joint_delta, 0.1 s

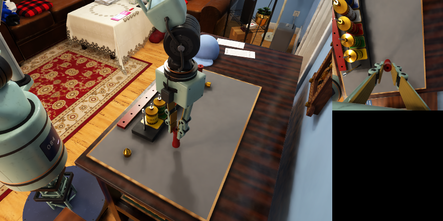R joints 7 29 120 0 31 128, 663 -75 124, 0 0 -100, 72 -70 0, 28. Torso joints 186. Camera 622 -562 707, 0 70 -71, 100 0 0

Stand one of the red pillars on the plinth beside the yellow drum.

R493457504501541506495
